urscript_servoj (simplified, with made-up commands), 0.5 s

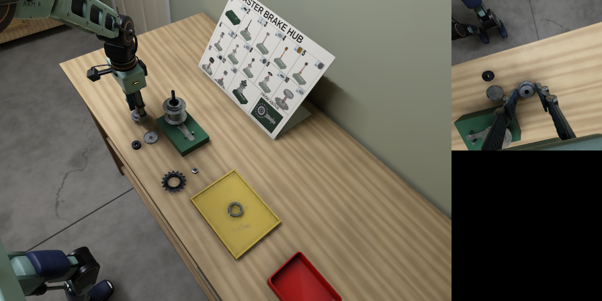R joints -23 49 11 87 -11 45 40, 512 286 895, 0 0 -100, 2 100 0, 47. Torso joints 412. Base. Camera 317 -296 1573, 40 37 -84, 77 -64 8
servoj([-0.4040, 0.8516, 0.1892, 1.5231, -0.1930, 0.7876, 0.6917])
rq_move(168)
set_torso([0.412])
set_base([0.000, 0.000, 0.0000])

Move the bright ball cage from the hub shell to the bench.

servoj([-0.3868, 0.7468, 0.2044, 1.5134, -0.1695, 0.9012, 0.6688])
rq_move(151)
